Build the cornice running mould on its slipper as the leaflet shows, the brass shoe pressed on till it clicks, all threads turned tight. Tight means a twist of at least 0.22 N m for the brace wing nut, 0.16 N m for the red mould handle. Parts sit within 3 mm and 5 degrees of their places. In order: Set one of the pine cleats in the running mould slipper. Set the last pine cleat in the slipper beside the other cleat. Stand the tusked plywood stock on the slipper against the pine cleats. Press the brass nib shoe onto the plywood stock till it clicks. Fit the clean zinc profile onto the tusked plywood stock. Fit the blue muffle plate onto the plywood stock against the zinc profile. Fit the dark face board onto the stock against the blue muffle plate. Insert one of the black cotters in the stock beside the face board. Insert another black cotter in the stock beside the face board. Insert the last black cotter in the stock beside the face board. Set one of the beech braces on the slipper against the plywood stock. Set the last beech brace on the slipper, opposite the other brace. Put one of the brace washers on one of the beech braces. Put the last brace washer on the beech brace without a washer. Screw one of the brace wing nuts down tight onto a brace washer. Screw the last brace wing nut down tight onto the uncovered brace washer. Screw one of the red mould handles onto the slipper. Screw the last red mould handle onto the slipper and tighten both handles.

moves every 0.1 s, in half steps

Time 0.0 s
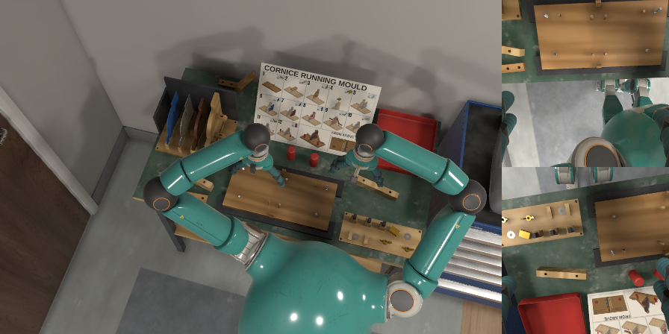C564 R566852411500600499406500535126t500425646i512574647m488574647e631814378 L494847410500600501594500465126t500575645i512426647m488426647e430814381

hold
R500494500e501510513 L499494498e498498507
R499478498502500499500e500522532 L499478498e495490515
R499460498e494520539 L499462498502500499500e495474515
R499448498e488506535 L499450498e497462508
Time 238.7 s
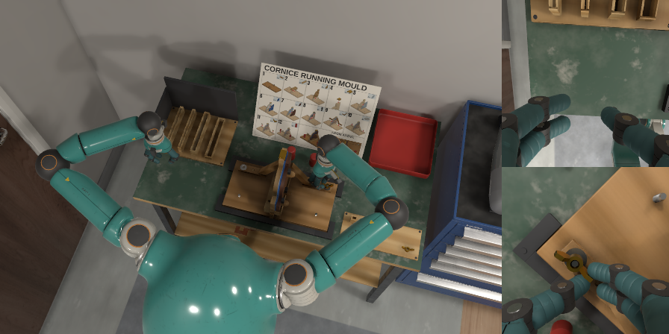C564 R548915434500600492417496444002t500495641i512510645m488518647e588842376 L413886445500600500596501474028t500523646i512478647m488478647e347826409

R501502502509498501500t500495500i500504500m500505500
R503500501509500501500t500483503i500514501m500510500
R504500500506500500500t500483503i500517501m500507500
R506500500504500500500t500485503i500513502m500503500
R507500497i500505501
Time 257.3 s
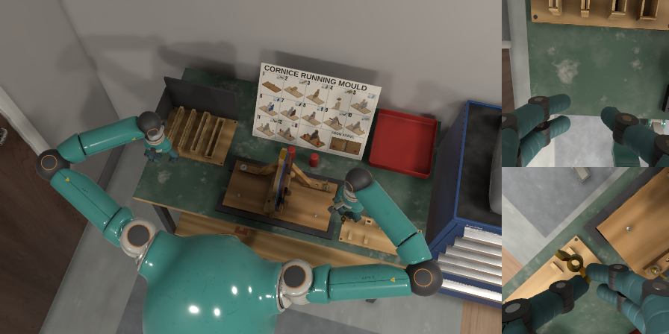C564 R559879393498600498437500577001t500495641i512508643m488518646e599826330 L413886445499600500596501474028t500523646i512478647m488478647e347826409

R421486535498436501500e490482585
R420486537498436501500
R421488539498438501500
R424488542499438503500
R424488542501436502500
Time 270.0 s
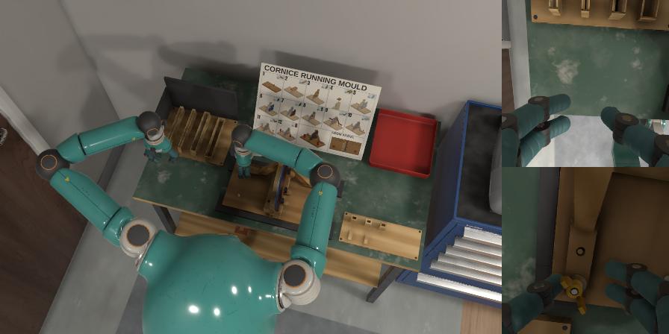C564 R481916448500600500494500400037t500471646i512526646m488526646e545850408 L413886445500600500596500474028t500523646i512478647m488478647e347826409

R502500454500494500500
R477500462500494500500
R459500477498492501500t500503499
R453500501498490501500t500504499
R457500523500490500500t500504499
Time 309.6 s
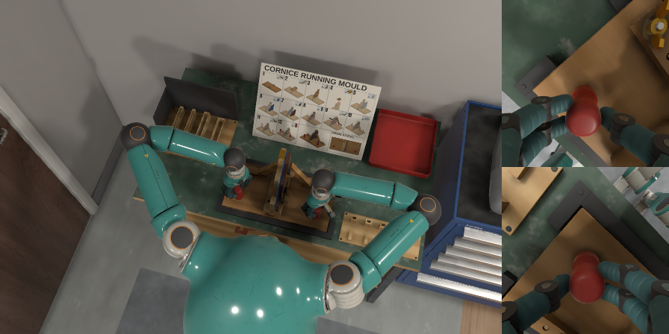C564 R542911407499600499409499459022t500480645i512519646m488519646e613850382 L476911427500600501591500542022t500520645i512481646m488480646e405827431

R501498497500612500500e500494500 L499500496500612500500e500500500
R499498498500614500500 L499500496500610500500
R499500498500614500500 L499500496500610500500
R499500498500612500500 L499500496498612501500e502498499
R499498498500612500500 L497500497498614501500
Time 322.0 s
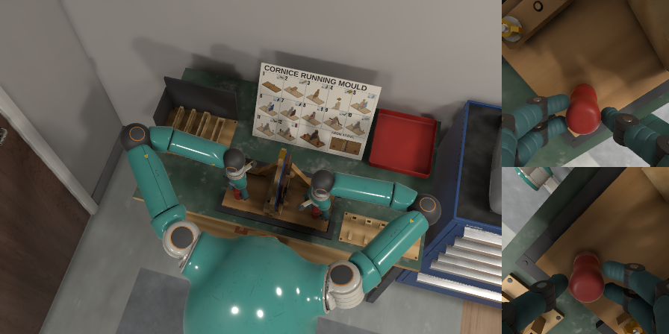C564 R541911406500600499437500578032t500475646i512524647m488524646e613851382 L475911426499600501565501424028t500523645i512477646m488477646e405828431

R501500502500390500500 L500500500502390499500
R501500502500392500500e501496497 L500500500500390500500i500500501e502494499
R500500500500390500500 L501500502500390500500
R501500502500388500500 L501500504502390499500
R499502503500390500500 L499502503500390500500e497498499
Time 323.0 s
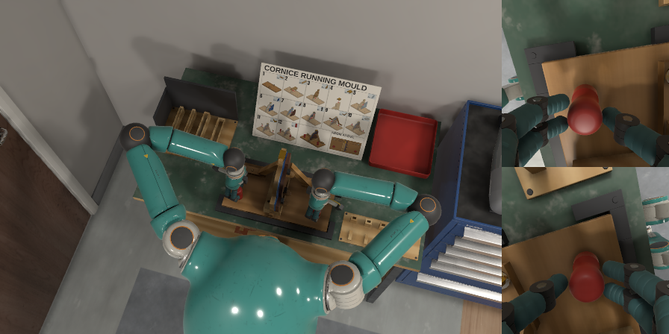C564 R541911407499600499460499409032t500475646i512524647m488524646e613850382 L475911426500600501538499593029t500523645i512477646m488477646e405826431

R498500501500390500500 L500500500500390500500
R497500499500390500500 L499500498500390500500t500499499e504494499
R499500498500388500500 L497500499500390500500
R499500498500390500500 L500500500502390499500
R499500498500390500500 L499500498500390500500e504496499
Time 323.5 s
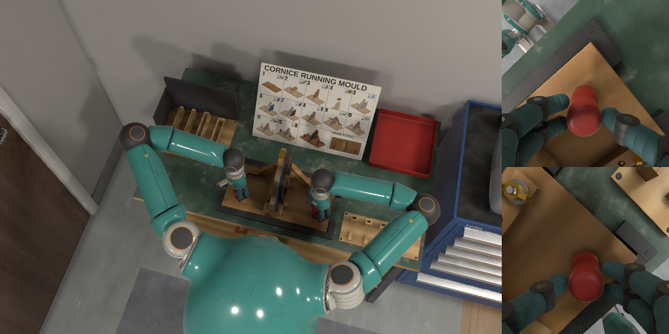C564 R541911406500600499558499418032t500475646i512524647m488524646e613851383 L475911426500600501440499580029t500523644i512477646m488477646e405826430

R500500500500398500500e502494499 L499500498500398500500
R500500500501436502500 L500500500500436500500
R500498500501476502500 L500498500500476500500
R500502500500496500500
hold
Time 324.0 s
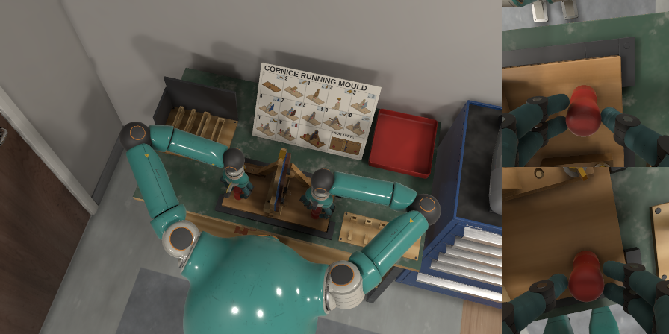C564 R541911406499600499590500456032t500475646i512524647m488524646e613851383 L475911426499600501409499542029t500523644i512477646m488477646e405824430

R500500500t500505500i500496500m500496500 L500500500t500499501i500504500m500503500
R499498498500502500500i500495500m500495500 Lt500498501i500505500m500504500
R499498498500504500500t500505500i500495500 L500500500500502500500t500498501i500505500
R500500500500508500500t500501500i500498500m500495500 L500500500500508500500t500498500i500502499m500502500
R500500500500516500500t500506498i500496499m500497499 L500500500500516500500t500489496i500509497m500508498
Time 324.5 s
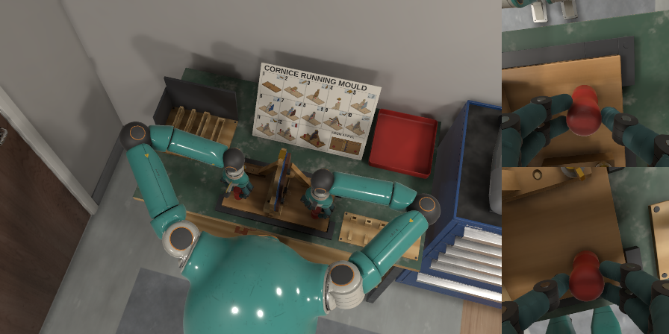C564 R541911406499600499588500453026t500478646i512521647m488520647e613850383 L475911426500600501411499545026t500522645i512480647m488479646e405824430

R500500500500540500500t500515494i500489496m500491497 L500502500500542500500t500480492i500515494m500515495
R500500500500568500500t500523490i500483494m500485494 L500500500500568500500t500477490i500517494m500517494
R500500500500592500500i500483494m500485494 L501500502500592500500t500477490i500518493m500518493
R502500499500604500500t500522490m500484494 L501500502500604500500e500502500
R502500499500610500500e500494500 L502500499500610500500
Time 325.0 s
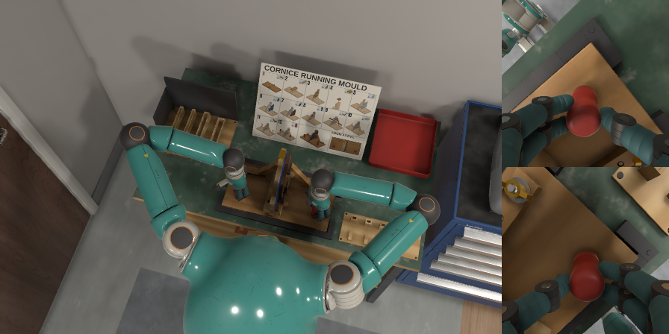C564 R541911406499600499541500409022t500480645i512520646m488519646e613851383 L475911426500600501457499590022t500520644i512482646m488480646e405826430

R502500499500614500500i500483494 L502500499500614500500
R502500499500614500500t500523490 L502500499500612500500
R502498499500612500500 L502500499500612500500e503504501
R501500497500614500500 L503500497500614500500
R503500497500614500500 L503500497500612500500
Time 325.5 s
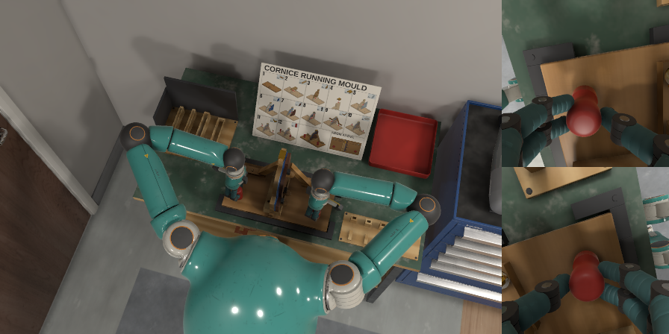C564 R541911407499600500441499419022t500480645i512520646m488518646e613851383 L475911427500600501557499582022t500520645i512482646m488480646e405826431

R501500497498612501500e501494497 L501500497498612501500e503500501
R500500496498612501500 L500500496498612501500
R500500496500612500500 L500500496500612500500
R500500496499614498500 L500500494500614500500e500504500
R500500496499612498500 L498500494500612500500
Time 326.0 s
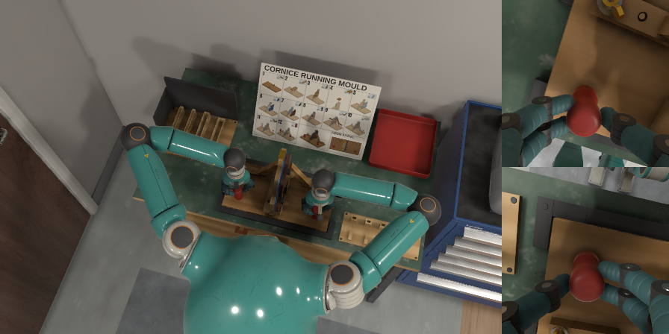C564 R542911406500600499401500511022t500480645i512520646m488519646e613851382 L475911426500600501600500493022t500520645i512482646m488480646e405827431

R499500496500614500500e502502499 L498500494498612501500e500500500
R499498496500612500500 L498500494498612501500
R499498496500612500500e502496499 L496500495500612500500
R497500497500612500500 L496500495500614500500
R497500497500612500500 L496500495498612501500e498500501
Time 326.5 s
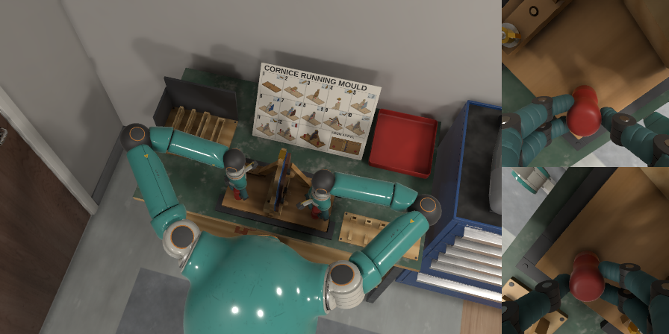C564 R542911406499600499460500592022t500480645i512520646m488519646e613851382 L476911426500600502543501410022t500520644i512482646m488480646e404829431

R497498497500612500500 L495500498498612501500
R497500499500612500500 L495500498500612500500e497500499
R497500499500614500500t500521491 L495500498500612500500
R497500499500614500500e496496506 L496500500501612502500e497500499
R496500501500612500500 L496500500499612503500
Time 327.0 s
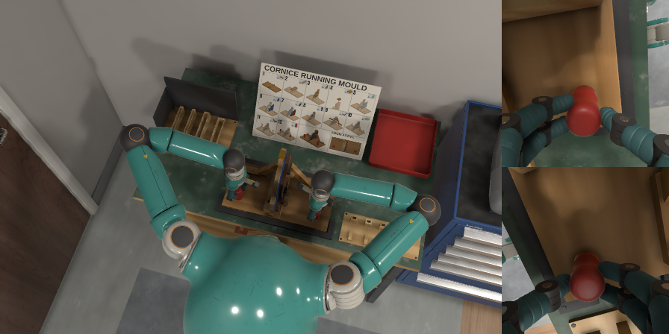C564 R541911406500600499559501581022t500480645i512520646m488519646e613851382 L475911426500600501444501417022t500520644i512482646m488480646e404829431

R498498501500612500500 L496500500498612501500e498502501
R498500501498614501500 L496500501498612501500
R498500501500606500500 L496500501500604500500
R498500501500568500500 L498500501500568500500e498498501
L498500501
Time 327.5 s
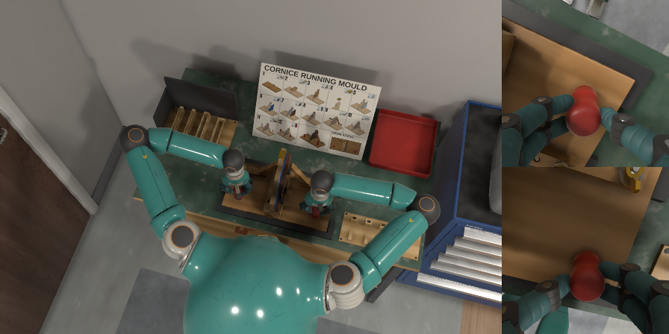C564 R541911406500600499600500503022t500480645i512520646m488519646e613851383 L475911426500600501400500492022t500520644i512482646m488480646e403829431

hold
R500498500500500500500
Rt500516494i500487495m500489496 Lt500483493i500513496m500514495
R500500500500494500500t500506498i500495499m500496499 L498500501500494500500t500494498i500505499m500505499
R500500500500482500500t500499500i500501500m500501500 L498500501500482500500t500501500i500499500m500499500
R500500500500446500500t500498500i500502500m500502500 L500500500501446502500t500502500i500498500m500498500
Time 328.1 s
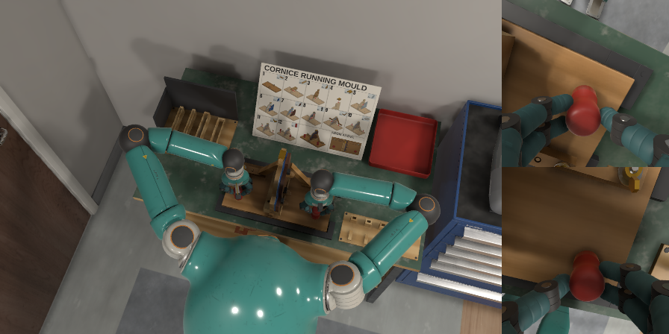C564 R541911406500600499600500507024t500479645i512521647m488520646e613851383 L475911426500600501401500488024t500521645i512480646m488479646e403829431

R500500500500410500500t500497500i500503500m500503500 L500500500501410502500t500503500i500498500m500498500
R500500500500392500500m500503500 L500500500500392500500t500502500e502498499
R499500498500390500500 L499500498500388500500
R501498497500390500500e502494499 L499500498500388500500e502494499
R502498499500390500500 L500500500502390499500t500499500i500500499
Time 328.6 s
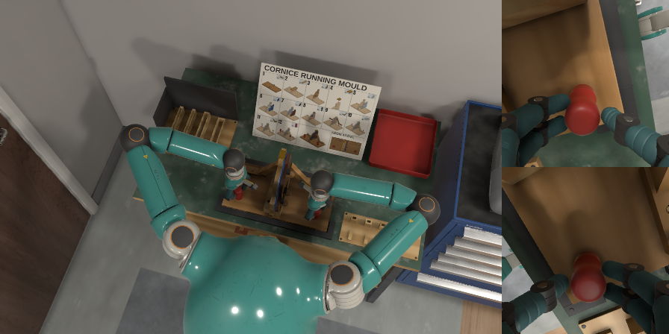C564 R541911406500600499553501585031t500476645i512524647m488523646e613851383 L475911426499600501452500412029t500524645i512478647m488477646e404829431

R502500499498390501500i500501500 L502500499502390499500i500501499
R500500500498390501500t500499500m500501500 L502500499500388500500e503498501
R503500501500390500500 L502500499500390500500
R503502501500388500500 L502500499500388500500e504496500
R500502500500390500500 L500502500500390500500
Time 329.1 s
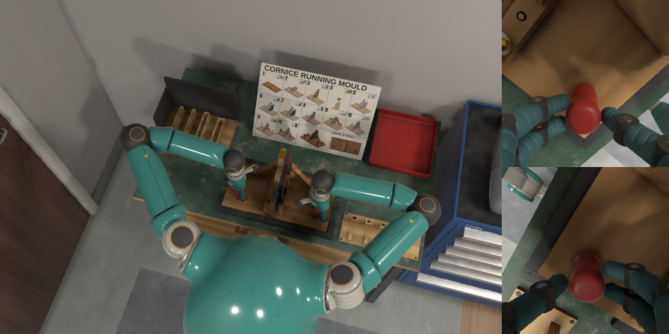C564 R541911406500600499454501589032t500475645i512525647m488524646e613851382 L475911426499600501551501414028t500523645i512478646m488477646e405828431

R500500500500390500500 L501500502500390500500e502494499
R501500502500390500500 L501500502502388499500
R501500502500390500500e502494499 L501498502502388499500
R501500502500390500500 L501500502500390500500
R501498502500388500500 L501500502500388500500e506494500
